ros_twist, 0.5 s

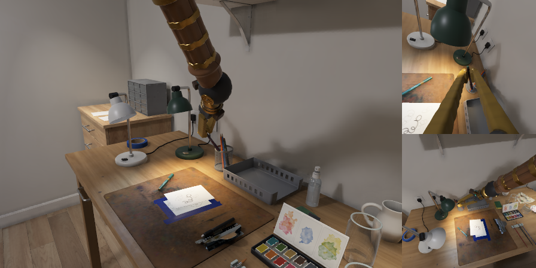R 868 469 952, 42 65 -63, 87 -8 49, 6. Camera 263 -290 1254, 58 75 -31, 80 -61 1

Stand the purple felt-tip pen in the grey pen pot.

twist: {linear: {x: 0.090, y: 0.003, z: 0.055}, angular: {x: 0.54, y: 0.40, z: -0.48}}
gripper: {position: 0.007}
